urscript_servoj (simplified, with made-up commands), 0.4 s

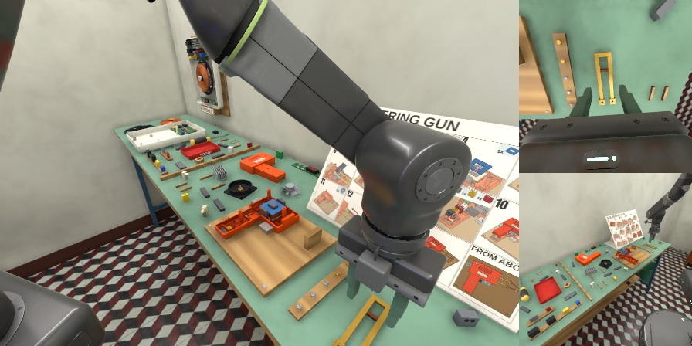R joints 59 54 75 0 51 -30, 302 -520 66, 0 0 -100, -48 -88 0, 48. Torso joints 487. Base. Camera 49 -453 402, 83 31 -47, 33 -94 -5
servoj([1.0216, 0.9510, 1.3059, 0.0035, 0.8838, -0.5193])
rq_move(145)
set_torso([0.487])
set_base([0.000, 0.000, 0.0000])

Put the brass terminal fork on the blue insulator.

servoj([1.0207, 1.0118, 1.3071, 0.0030, 0.8218, -0.5175])
